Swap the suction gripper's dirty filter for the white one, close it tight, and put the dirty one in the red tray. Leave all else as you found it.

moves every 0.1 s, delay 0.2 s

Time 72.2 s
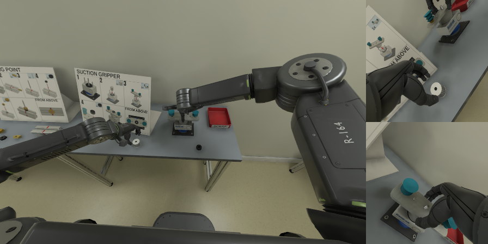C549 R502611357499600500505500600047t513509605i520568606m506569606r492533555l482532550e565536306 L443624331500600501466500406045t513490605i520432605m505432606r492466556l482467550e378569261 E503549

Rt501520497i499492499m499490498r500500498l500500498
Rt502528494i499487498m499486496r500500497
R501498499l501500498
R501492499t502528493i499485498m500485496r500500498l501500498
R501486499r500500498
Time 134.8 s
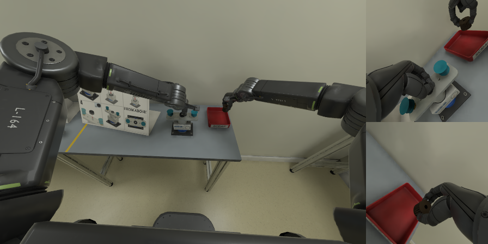C549 R560614375500600500490500599027t514518604i521558606m505557605r491536547l482535543e600543291 L502608356500600500479500402000t522456597i519452603m505445605r492464547l481465543e433529308 E503549

Lt495493497i499508497m500515494r500499500
Lt493501501i499503499m502511496r500500501l500500501
L493499498t491516505i500493501m501500499r500501505l500501503
Rt499514497m500494498 Lt489528507i501486502m501491500l501503505
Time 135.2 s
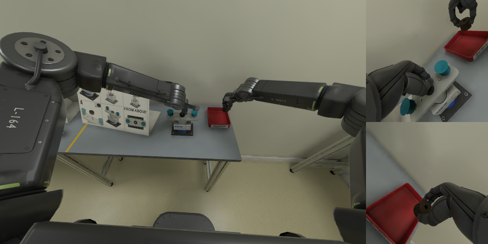C549 R560614375500600500490500599027t513518604i521558606m505557605r491536547l482535543e600543291 L502608356500600500479500402000t523456598i520451604m504446605r492464547l481465543e433529308 E503549

L494498498t488532507i500485501m501490500r500502506l501501504
Lt486536506i500490501m501490500r500501504
Lt484536504i500496500m500496500l500500501
Lt489519499r500500502l500500501
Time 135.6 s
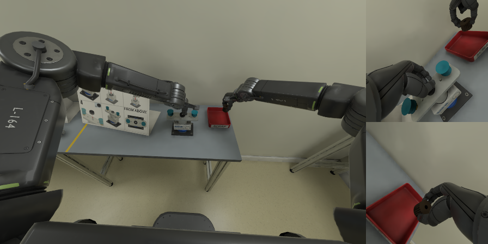C549 R560613375500600500490500599027t512518604i521558606m505558605r491536547l482535543e600543291 L501607356500600500480500402020t522470602i520437605m505437605r492466553l482467547e432528308 E503549

Lt499499500m500501500l500500501
Lt503491501l500500501
Lt504490501l500500501
hold
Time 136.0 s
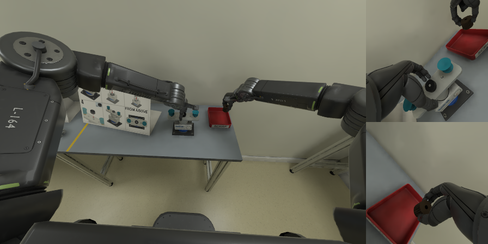C549 R561613375500600500490500599027t512518604i521558606m505558605r491536547l482535543e601544291 L501607356500600499480499402046t509494604i520435606m505435605r492466556l482466548e434529308 E503549

Lt501500500i500503500m500502500l500501501
L499500499t501496500i500508500m500508500
L499501499t500490500i500512500m500512500
Lt500488500i500506500m500508500
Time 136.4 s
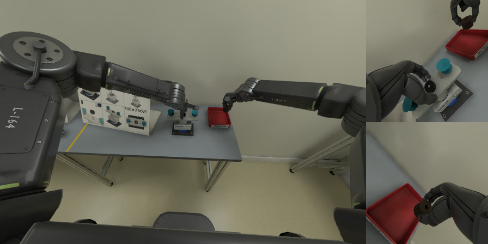C549 R561613375500600500490500599027t512518604i521558606m505558605r491536547l482535543e601544291 L501607356499600500480499402038t512487605i520437606m506436605r492466556l482467550e434529308 E503549

Lt500492500i500506500m500503500
Lt501492497i499505498m499505497r500500499
Lt503475490i498514495m499514494r500500498l501499498
Lt505462479i496521490m499521489r500500497
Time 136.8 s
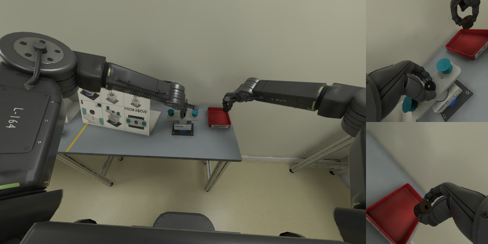C549 R561613375500600500490500599027t512518604i521558606m505558605r491536547l482535543e601544291 L501608356499600500480500402022t513479605i520445606m505443606r492466556l482468550e434529308 E503549

hold
Lt503471487i498517494m499516493r500500498l500500498
Lt504469485i500517493m496517492r500500498
Lt505465482i500519492m496519491r500500498l500500498
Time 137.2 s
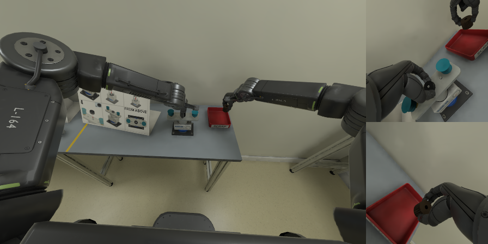C549 R561613375500600500490500599027t512518604i521558606m505558605r491536547l482535543e601543291 L501608356499600500480499402020t512478604i517446605m508444605r492466553l482467548e433529308 E503549

Rt502514497i498492498 Lt506462479i498521491m497521489r500500498l500500498
L498499499500502500500r500500498
L499499499500508500500t505466483i499520492m500518491r500500498l500499498
L498499498500514500500t505462479i501522491m496521490r500500498
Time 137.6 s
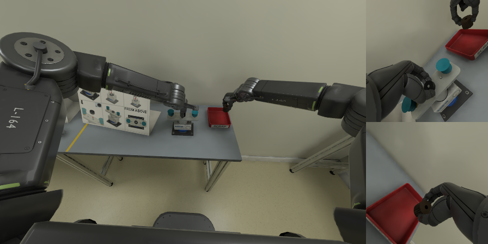C549 R561613375500600500490500599027t512518604i520558606m505558605r491536547l482535543e601544291 L502608356500600500479500402020t512478604i516446605m508445605r492466550l482467545e433529308 E503549

L498499498500517500500i500521491m497520490r500499498l500499498
L498499499500518500500t504465482i496517493m498519491
L499499499500518500500t504464481i494513494m497521489l500499499
L498499500500518499500t503466483i495513494m500520490r499499499
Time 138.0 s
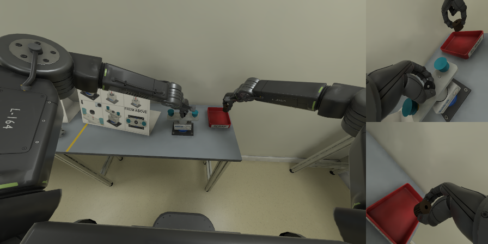C549 R561613375500600500490500599027t512518604i520558606m505558605r491536547l482535543e601544291 L502608356499600500463499407017t514476603i523450604m504444605r492466548l482465543e431529308 E503549

L497499500499516499500i497515494
L498499499500513499500t501465482
L498499499500508500500
hold
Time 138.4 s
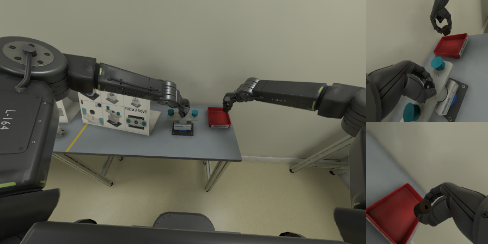C549 R561613375500600500490500599027t512518604i520558606m505558605r491536547l482535543e601544291 L502608356500600499447499415017t517476603i522449604m505445605r491465547l482465543e428530307 E503549

hold
Rt500514497 Lt498466482r500499500
hold
Lt497467483
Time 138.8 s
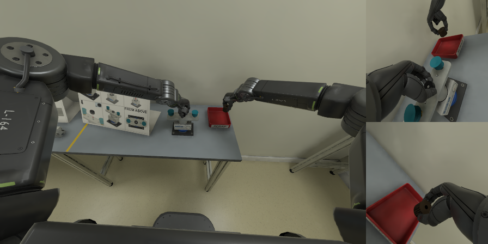C549 R561613375500600500490500599027t512518604i520558606m505558605r491536547l482535543e601544291 L502608356500600499444499417017t517476603i522449605m505445605r491465547l482465543e427530307 E503549

hold
L498499500500501500500
L498499499500508500500
L498499499500514500500t496467484i496514494m500518491
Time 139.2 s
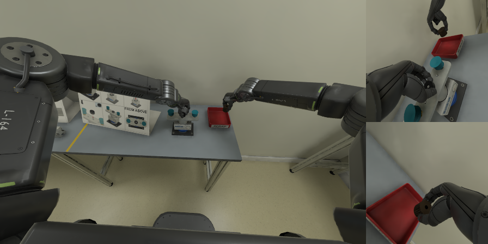C549 R561613375500600500490500599027t512518604i520558606m505558605r491536547l482535543e601544291 L502608356500600499444499417017t517476603i522449605m505445605r491464547l482465543e427530307 E503549

L498499499500514500500
hold
L497499500
Lt495468484i497511495
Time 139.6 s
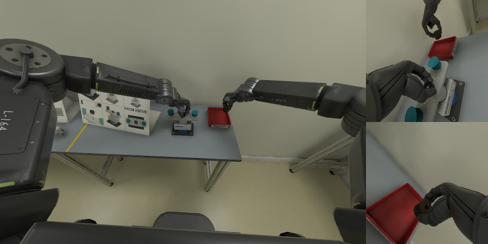C549 R561613375500600500490500599027t512518604i520558606m505558605r491536547l482535543e601544291 L502608356499600499434499425015t517475603i521451604m509445605r491464547l482465543e426531307 E503549

L496499501500501500500
hold
hold
Li497510496
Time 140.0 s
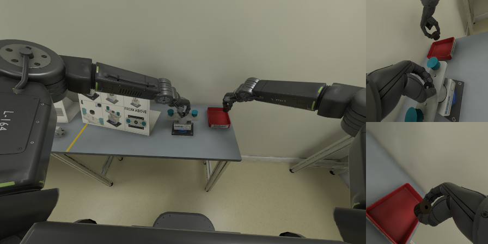C549 R561613375500600500490500599027t512518604i520558606m505558605r491536547l482535543e601544291 L502608356499600499433499426015t516475603i521451604m509445605r491464547l482465543e426531307 E503549

Lt496481493i498505498m497511496
Lt499498500i500501500m500501500
L496498501t500501500i501500500m500499500
L497498501t500501500i500499500m501499500
Lt499501499m500499499
L498498500t498502499i499499499m500498499
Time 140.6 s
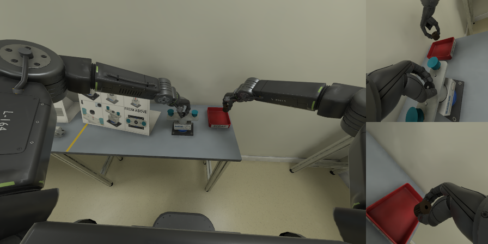C549 R561613375500600500490500599027t512518604i520558606m505558605r491536547l482535543e601544291 L502608356499600499433499426020t518478604i522449604m509443605r491464547l482465543e426531307 E503549

Lt497507500i500492500m499493500r500501502l500501501
Lt495509500i499488500m498492500r500501503l500502504
Lt496507501i498488501m497495501r500503504l500501503
Rt500514497m500494499 Lt498502501i498495501r500501505l501501505
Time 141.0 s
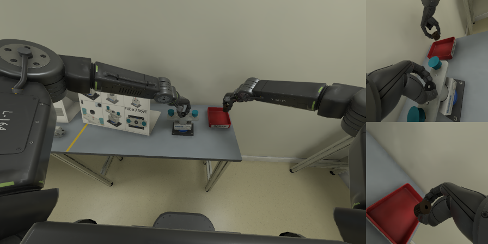C549 R561613375500600500490500599027t512518604i520558606m505558605r491536547l482535543e601544291 L501607356499600499433499426030t516483603i522443604m509438605r491465548l482465543e426531307 E503549

hold
Lm499501500r500499503l501501503
R496502499 L499495499r500500502
R489509499 L499487498500499500500l500500501
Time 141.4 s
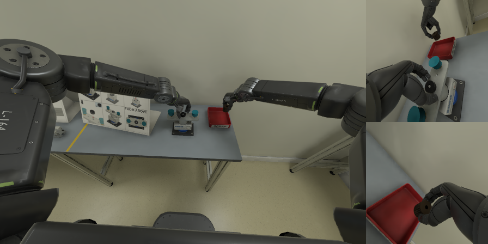C549 R561613375500600500490500599027t511518604i520558606m505558606r491536547l482535543e601544291 L501607356499600499433499426039t513487605i520435606m506435605r492466554l482467549e426531307 E503549

R483518499 L499474498500498500500r500500501
R480530499 L498459496500497500500
R483535499 L494452488500497500500
R488534498 L487453473500497500500e480472480
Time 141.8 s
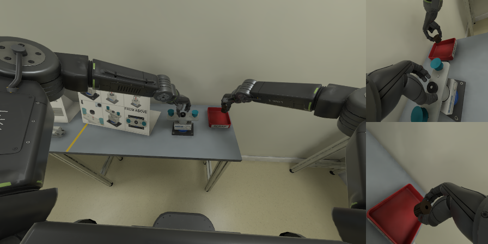C549 R558617375500600500490500599027t511518604i520558606m505558606r491536547l482535543e599546293 L501602356499600499434499425038t513486605i520435606m505435605r492466555l482467550e425528305 E503549

R494528498 L480463459500497500500e472472474
R497522498 L474474448500496500500
R499516498 L468484445500496500500
R500510499t502514497 L460491448500496500500
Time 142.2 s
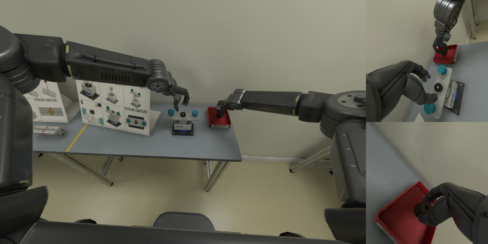C549 R554628375500600500490500599027t511518604i520558606m505558606r491536547l482535543e595552296 L497588348500600500436500423038t513486605i520435606m505435605r492466555l482467550e416518297 E503549

L452497458499496500500
L444502471499496500500e444523464
L438505484499496500500e443538463
L435507494499496500500e446543460
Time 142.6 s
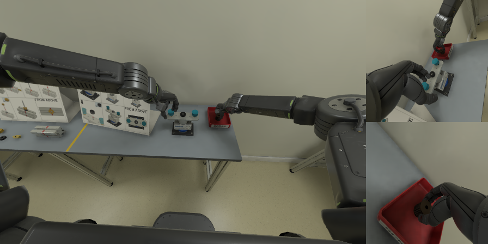C549 R554631375500600500490500599027t511518604i520558606m505558606r491536547l482535543e595553296 L484585333500600501440501420038t513486605i520435606m505435605r492466555l482467550e400519286 E503549

L433508499499496501500e453544458
L433509501499496501500e460544456
L434509501500496501500e467540455
L437509501500497501500
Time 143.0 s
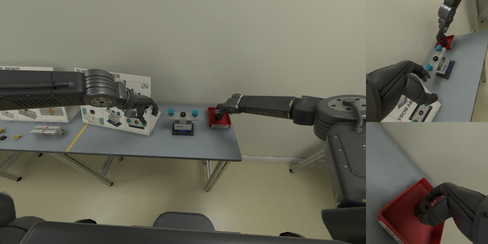C549 R554631375500600500490500599027t511518604i520558606m505558606r491536547l482535543e595553296 L463587331501600500444501417038t513486605i520435606m505435605r492466555l482467550e383534272 E503549

L444508501500497501500
L456506501
L470504501500498501500
hold
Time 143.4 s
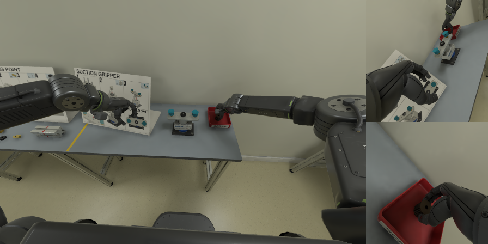C549 R554631375500600500490500599027t511518604i520558606m505558606r491536547l482535543e595553296 L444590332501600500447501415038t513486605i520435606m505435605r492466555l482467550e376544259 E503549

hold
hold
Rt503514497
hold
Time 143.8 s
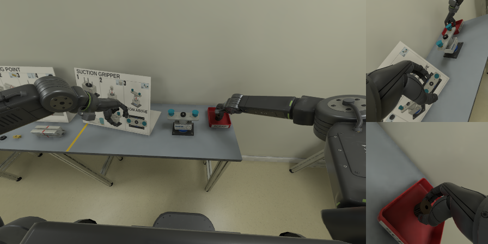C549 R554631375500600500490500599027t511518604i520558606m505558606r491536547l482535543e595553296 L438591332500600500448500415038t513486605i520435606m505435605r492466555l482467550e375546257 E503549

L500499498
hold
Rt501508499i500495499m500496499
Rt500501500i500499500m500499500
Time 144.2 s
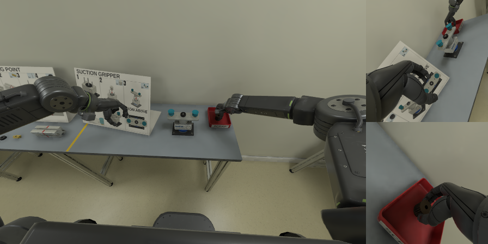C549 R554631375500600500490500599027t513518604i520558606m505558606r491536547l482535543e595553296 L438591332500600500448500415038t513486605i520435606m505435605r492466555l482467550e375546256 E503549

R500498499t500499500i500501500m500501500
Rt500499500i500502500m500502500
R500497499t500499500i500503500m500503500
Rt500498500i500503500m500503500
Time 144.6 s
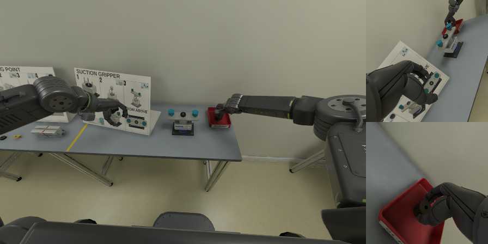C549 R554631375500600500490500599030t513516605i520559606m505559606r491536547l482535543e595553296 L438591332500600500448500415038t513486605i520435606m505435605r492466555l482467550e375546256 E503549

R501494498t500493500i500508500m500509500r500499502l500499502
R501486498t500495500r500499503l500499504
R501473498m500506499
R501457498r500499505
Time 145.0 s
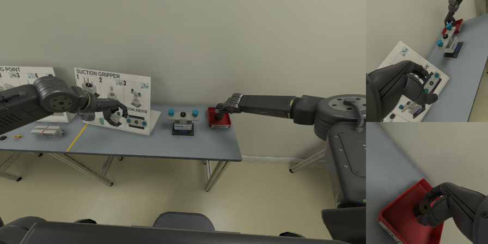C549 R554630375500600500490500599040t512512605i520565606m505565606r491535548l482534544e596552296 L438591332500600500448500415038t513486605i520435606m505435605r492466555l482467550e375546256 E503549

R503445494l500500501
R506438486r500499504l500500501
R510438475m500499500l500500501e522465477
R514443464l501500501 L501499499
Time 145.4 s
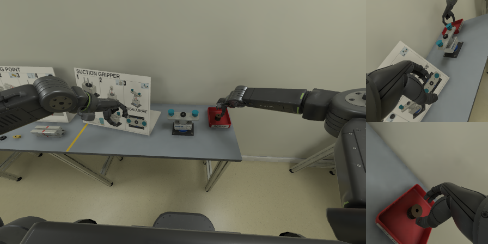C549 R555617374500600501490499600046t512510605i520568606m505569605r491534553l481534547e600544293 L438591332500600500448500415038t513486605i520435606m505435605r492466555l482467550e375546256 E503549

R517449457r500500501l501500501
R518454454l500500501
R516460457l500500501
R513469465
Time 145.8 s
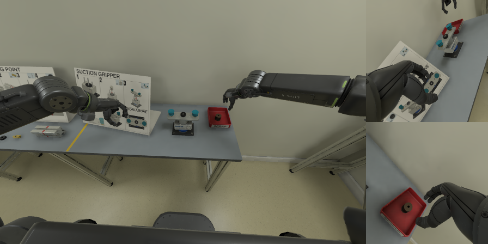C549 R559598364500600501490499600045t512510605i520568606m505568605r491534555l482534548e610535281 L438590332500600500448500415038t513486605i520435606m505435605r492466555l482467550e375546257 E503549

R509479476
R505488487
R502495494
hold
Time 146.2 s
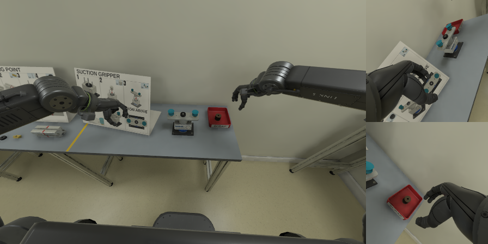C549 R563588353500600501490499599045t512510605i520568606m505568605r491534556l482534549e615533273 L438590332500600500448500415038t513486605i520435606m505435605r492466555l482467550e375546257 E503549

hold
hold
hold
hold
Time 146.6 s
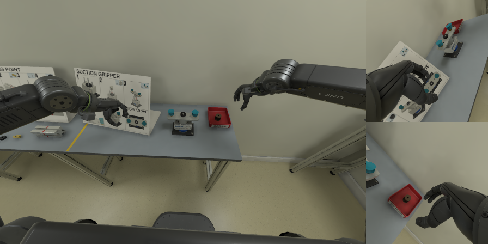C549 R563588353500600500490500599045t512510605i520568606m505568605r491534556l482534549e616533273 L438591332500600500448500415038t513486605i520435606m505435605r492466555l482467550e375546257 E503549

hold
hold
hold
hold
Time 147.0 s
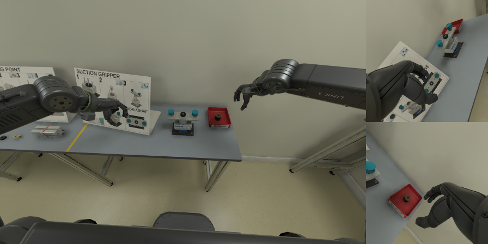C549 R563588353500600500490500599045t512510605i520568606m505568605r491534556l482534549e616533273 L438590332500600500448500415038t513486605i520435606m505435605r492466555l482467550e375546257 E503549

hold
hold
hold
hold
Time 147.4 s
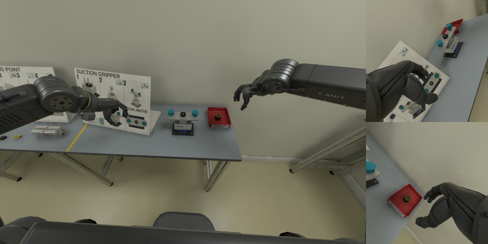C549 R563588353500600500490500599045t512510605i520568606m505568605r491534556l482534549e616533273 L438590332500600500448500415038t513486605i520435606m505435605r492466555l482467550e375546257 E503549

done
